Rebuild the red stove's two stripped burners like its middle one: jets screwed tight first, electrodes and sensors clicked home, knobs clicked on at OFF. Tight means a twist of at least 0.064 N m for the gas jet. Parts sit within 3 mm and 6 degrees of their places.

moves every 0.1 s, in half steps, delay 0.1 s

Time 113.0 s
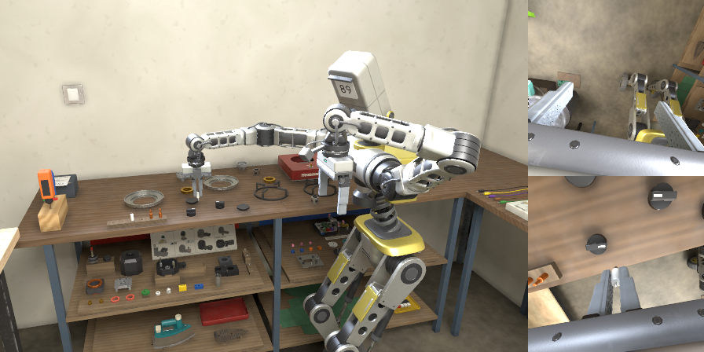C521 R441674656500600500598500518011e508619683 L548614504500600500475500597110e617577491

B433500500
B437500501
B441500501
B445500500
B451500500
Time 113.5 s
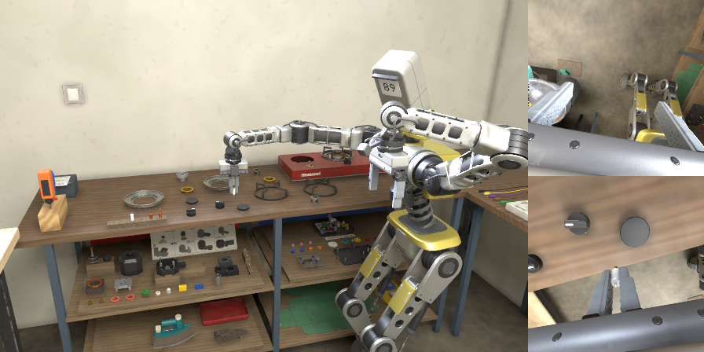C521 R476674664500600500598500518011e543619691 L583614513500600500474500597110e652577500

B458500500
B466500500
B474500500
B483500500
B492500500
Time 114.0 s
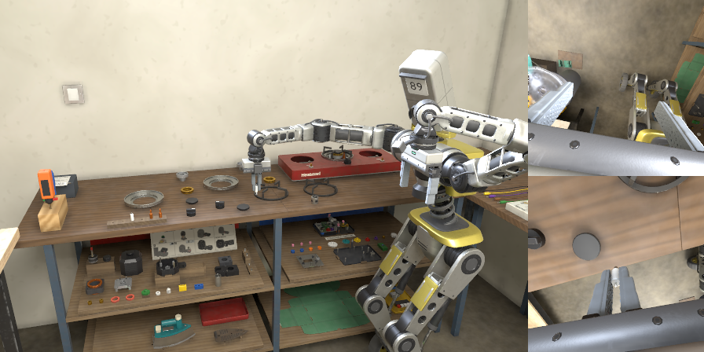C521 R497674670500600500598500518011e563619697 L604614519499600500474500597110e673577506

hold
hold
hold
hold
hold
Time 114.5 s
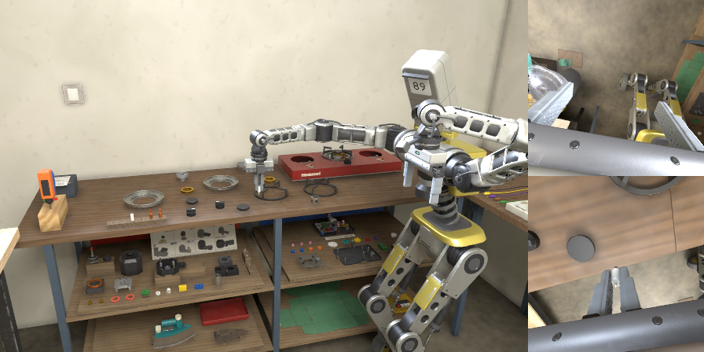C521 R498674670500600500598500518011e565619697 L606614519500600500474500597110e675577506

hold
R518498520500506500500
R540494540500512500500
R558492560500516500500
R569492569498520499500
R573490574498522499500
